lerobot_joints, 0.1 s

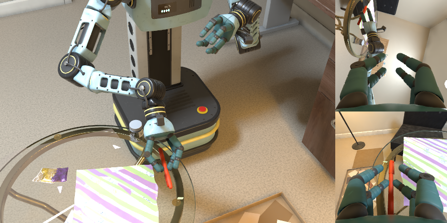R joints 40 42 -40 99 13 -64 141, 666 -281 646, 83 -15 -53, -18 -98 0, 31, tips 19 -23 131, 19 23 131, -19 11 128, -19 -11 129. L joints 20 9 -23 134 -127 60 3, 433 -51 842, 44 -90 -2, 25 10 96, 21, tips 19 19 131, 19 -19 131, -19 -18 131, -19 19 131. Torso joints 367. Camera 1339 -566 1550, -66 29 -69, 40 92 0
{"right_j1.pos": 39.9, "right_j2.pos": 41.9, "right_j3.pos": -39.7, "right_j4.pos": 98.7, "right_j5.pos": 13.3, "right_j6.pos": -64.2, "right_j7.pos": 141.1, "right_grip.pos": 27, "right_thumb_x.pos": 18.6, "right_thumb_y.pos": -23.4, "right_thumb_z.pos": 131.2, "right_index_x.pos": 18.6, "right_index_y.pos": 23.5, "right_index_z.pos": 131.2, "right_middle_x.pos": -18.6, "right_middle_y.pos": 10.5, "right_middle_z.pos": 128.2, "right_ring_x.pos": -18.6, "right_ring_y.pos": -11.4, "right_ring_z.pos": 129.0, "left_j1.pos": 20.0, "left_j2.pos": 9.4, "left_j3.pos": -22.8, "left_j4.pos": 134.3, "left_j5.pos": -127.4, "left_j6.pos": 59.6, "left_j7.pos": 2.7, "left_grip.pos": 19, "left_thumb_x.pos": 18.7, "left_thumb_y.pos": 18.7, "left_thumb_z.pos": 131.0, "left_index_x.pos": 18.6, "left_index_y.pos": -18.8, "left_index_z.pos": 131.1, "left_middle_x.pos": -18.6, "left_middle_y.pos": -18.2, "left_middle_z.pos": 131.0, "left_ring_x.pos": -18.6, "left_ring_y.pos": 18.8, "left_ring_z.pos": 131.0, "t1.pos": 367.4}

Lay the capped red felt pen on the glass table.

{"right_j1.pos": 39.2, "right_j2.pos": 41.0, "right_j3.pos": -40.6, "right_j4.pos": 96.9, "right_j5.pos": 11.4, "right_j6.pos": -62.4, "right_j7.pos": 142.1, "right_grip.pos": 28, "right_thumb_x.pos": 18.6, "right_thumb_y.pos": -23.4, "right_thumb_z.pos": 131.3, "right_index_x.pos": 18.6, "right_index_y.pos": 23.4, "right_index_z.pos": 131.3, "right_middle_x.pos": -18.6, "right_middle_y.pos": -2.0, "right_middle_z.pos": 122.3, "right_ring_x.pos": -18.6, "right_ring_y.pos": 1.8, "right_ring_z.pos": 123.1, "left_j1.pos": 20.0, "left_j2.pos": 9.4, "left_j3.pos": -22.8, "left_j4.pos": 134.3, "left_j5.pos": -127.3, "left_j6.pos": 59.6, "left_j7.pos": 2.6, "left_grip.pos": 19, "left_thumb_x.pos": 18.7, "left_thumb_y.pos": 19.1, "left_thumb_z.pos": 130.7, "left_index_x.pos": 18.6, "left_index_y.pos": -18.6, "left_index_z.pos": 131.3, "left_middle_x.pos": -18.6, "left_middle_y.pos": -18.1, "left_middle_z.pos": 131.1, "left_ring_x.pos": -18.6, "left_ring_y.pos": 19.2, "left_ring_z.pos": 130.7, "t1.pos": 367.1}
